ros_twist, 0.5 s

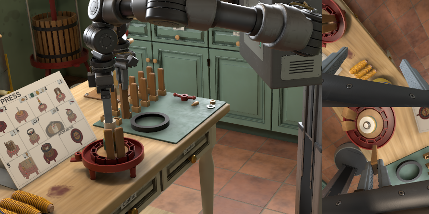R 540 -157 287, 0 0 -100, 58 -81 0, 11. L 594 151 331, 0 0 -100, 0 100 0, 110. Base. Camera 573 1552 916, -8 -92 -39, -99 12 -6

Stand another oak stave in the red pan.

right_twist: {linear: {x: 0.005, y: 0.148, z: 0.045}, angular: {x: 0.00, y: 0.00, z: 0.54}}
right_gripper: {position: 0.000}
left_twist: {linear: {x: 0.000, y: 0.000, z: 0.000}, angular: {x: 0.00, y: 0.00, z: 0.00}}
left_gripper: {position: 0.110}
cmd_vel: {linear: {x: 0.000, y: 0.000}, angular: {z: 0.000}}
